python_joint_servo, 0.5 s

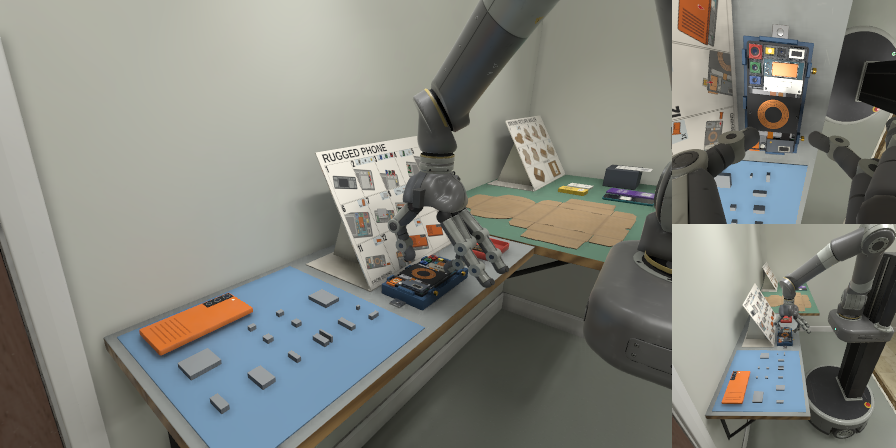R joints -76 37 -83 133 31 62 125, 434 34 873, 0 0 -100, -100 1 0, 62, tips 0 -43 168, 30 125 157, 0 42 171, -30 122 160. Torso joints 671. Base. Camera 131 664 1183, 61 -72 -33, -76 -65 -1
arm.servo_j([-1.321, 0.642, -1.442, 2.314, 0.544, 1.081, 2.190])
arm.gripper.move(0.062)
arm.move_thumb(0.000, -0.043, 0.168)
arm.move_index(0.030, 0.125, 0.157)
arm.move_middle(0.000, 0.042, 0.171)
arm.move_ring(-0.030, 0.122, 0.160)
torso.move(0.671)
base.move(0.000, 0.000, 0.000)

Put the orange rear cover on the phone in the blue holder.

arm.servo_j([-1.422, 0.631, -1.508, 2.337, 0.516, 1.104, 2.229])
arm.move_index(0.030, 0.124, 0.157)
arm.move_middle(0.000, 0.041, 0.170)
arm.move_ring(-0.030, 0.125, 0.156)
